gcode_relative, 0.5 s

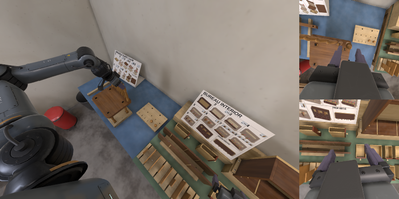R 410 -248 386, 60 -3 -80, 19 -97 18, 94. L 397 537 439, 38 0 -93, 0 -100 0, 44. Base. Head 46 57. Camera 209 50 995, 38 39 -84, 72 -69 0

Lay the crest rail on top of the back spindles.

T2 G91 G1 X-90.1 Y47.3 Z29.5 A-0.2 B1.0 C-11.4 S43.7
